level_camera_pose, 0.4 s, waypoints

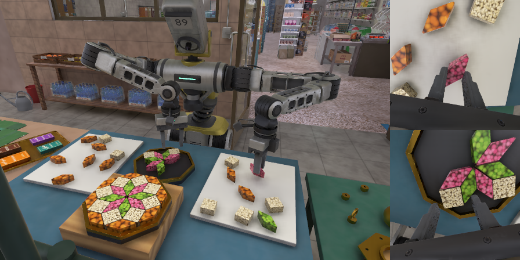R -85 451 788, 0 100 0, -96 0 -27, 55. L 211 456 646, -1 100 0, 60 1 80, 26. Base. Camera 518, 0 44 90, 100 0 0
R479613447500600500404500473055 L553614412499600500560501580026 B500500500

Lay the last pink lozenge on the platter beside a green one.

R443609461500600500414500449055 L520609416500600500556500583023
